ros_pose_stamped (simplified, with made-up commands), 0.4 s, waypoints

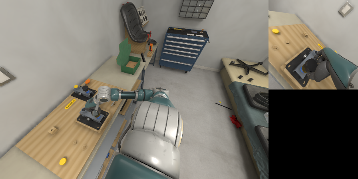R 444 -250 178, 4 2 -100, 96 26 4, 29, tips 14 16 124, 14 75 125, 7 45 63, -10 42 56, -22 41 51. Base. Head -68 49. Camera 81 -78 750, 24 -61 -75, -93 -37 0
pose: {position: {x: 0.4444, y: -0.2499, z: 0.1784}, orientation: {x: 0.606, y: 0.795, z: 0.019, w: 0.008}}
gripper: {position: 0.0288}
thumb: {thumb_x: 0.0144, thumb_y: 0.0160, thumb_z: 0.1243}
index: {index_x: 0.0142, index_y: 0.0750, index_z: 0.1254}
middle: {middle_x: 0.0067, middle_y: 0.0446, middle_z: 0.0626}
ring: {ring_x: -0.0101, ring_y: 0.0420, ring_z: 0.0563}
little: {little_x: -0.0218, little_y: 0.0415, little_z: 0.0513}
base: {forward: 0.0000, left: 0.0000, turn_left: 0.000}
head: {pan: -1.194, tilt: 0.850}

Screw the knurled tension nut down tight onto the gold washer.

pose: {position: {x: 0.4440, y: -0.2497, z: 0.1682}, orientation: {x: 0.605, y: 0.796, z: 0.018, w: 0.009}}
gripper: {position: 0.0136}
thumb: {thumb_x: 0.0159, thumb_y: 0.0308, thumb_z: 0.1222}
index: {index_x: 0.0160, index_y: 0.0606, index_z: 0.1230}
middle: {middle_x: 0.0067, middle_y: 0.0446, middle_z: 0.0625}
ring: {ring_x: -0.0102, ring_y: 0.0422, ring_z: 0.0560}
little: {little_x: -0.0211, little_y: 0.0406, little_z: 0.0520}
base: {forward: 0.0000, left: 0.0002, turn_left: 0.000}
